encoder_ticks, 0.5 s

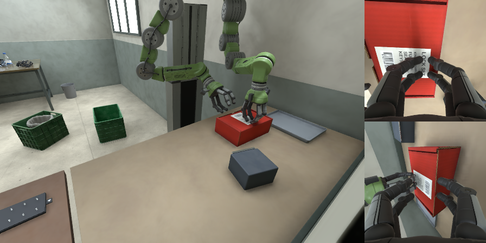R joints -56 -37 7 127 118 71 40, 369 -36 124, 81 15 -57, -57 -2 -82, 51, tips 18 -34 147, 18 33 147, -18 34 147, -18 -33 147. L joints -25 -3 52 55 134 127 -18, 499 8 100, 5 0 -100, 100 4 5, 9, tips 18 12 146, 18 -12 147, -18 -13 147, -18 13 147. Torso joints 827. Base. Camera 940 -636 488, -75 44 -50, 50 87 1
1409,1622,2129,3497,3386,2853,2507,51,18,-34,147,18,33,147,-18,34,147,-18,-33,147,1764,2015,2640,2673,3571,3490,1846,9,18,12,146,18,-12,147,-18,-13,147,-18,13,147,827,0,0,2048

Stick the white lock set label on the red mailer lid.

1755,1456,2108,3602,3756,2538,2247,52,18,-34,147,18,33,147,-18,34,147,-18,-33,146,1766,2006,2645,2679,3569,3493,1842,9,18,13,146,18,-12,147,-18,-12,147,-18,13,147,827,0,0,2048
